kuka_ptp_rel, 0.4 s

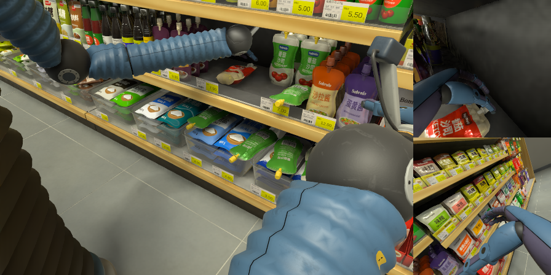R joints 30 25 -35 106 3 -32 110, 797 -17 657, 45 86 -26, 89 -46 0, 116, tips 15 -27 139, 23 111 142, 6 111 142, -11 111 137. L joints 25 24 5 76 144 72 -45, 768 740 462, 63 42 -65, 51 -86 -5, 28, tips 15 -21 144, 23 -65 143, 6 -65 142, -15 -147 125. Torso joints 209. Camera 468 -317 866, 10 81 -58, 99 -13 -2

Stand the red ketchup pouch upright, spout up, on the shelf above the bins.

R: PTP_REL {A1 0.05, A2 0.02, A3 0.01, A4 0.06, A5 0.03, A6 -0.06, A7 -0.01}
L: PTP_REL {A1 1.83, A2 -1.17, A3 1.80, A4 -2.54, A5 2.01, A6 0.72, A7 -5.76}
L: GRIP(28.1)
